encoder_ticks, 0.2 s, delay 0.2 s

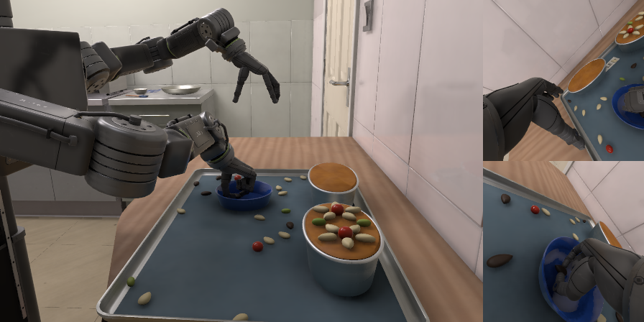R joints 71 -6 -95 85 42 -62 55, 429 224 936, 0 0 -100, 69 72 0, 5, tips 15 26 91, 15 50 92, 5 38 55, -8 35 49, -18 34 44. L joints 128 86 -111 124 78 -74 40, 452 346 1154, 0 0 -100, -100 0 0, 81, tips 13 10 103, 18 -89 104, 3 -90 105, -11 -90 102, -24 -88 86. Torso joints 782. Base. Camera 607 -600 1273, -19 94 -28, 98 19 -2
2859,1978,971,3018,2524,1343,2674,5,15,26,91,15,50,92,5,38,55,-8,35,49,-18,34,44,3508,3023,781,3464,2940,1211,2508,81,13,10,103,18,-89,104,3,-90,105,-11,-90,102,-24,-88,86,782,0,0,2048

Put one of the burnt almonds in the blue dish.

2854,1980,992,3026,2522,1325,2663,11,15,22,91,15,53,92,5,38,55,-9,35,49,-18,34,44,3507,3024,780,3465,2939,1213,2508,81,13,10,103,18,-89,104,3,-90,105,-11,-90,102,-24,-88,86,782,0,0,2048
